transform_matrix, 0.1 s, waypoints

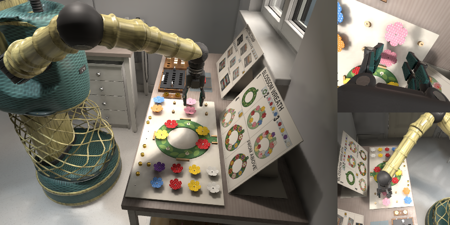R 771 -46 74, -1 -1 -100, 99 17 -1, 61. Camera 856 -939 694, -17 77 -61, 97 22 0
matrix: -0.166 0.986 -0.007 0.771 0.986 0.166 -0.005 -0.046 -0.004 -0.008 -1.000 0.074; gripper: 0.061

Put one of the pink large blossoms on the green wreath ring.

matrix: -0.186 0.983 -0.004 0.756 0.983 0.186 0.001 -0.001 0.001 -0.003 -1.000 0.067
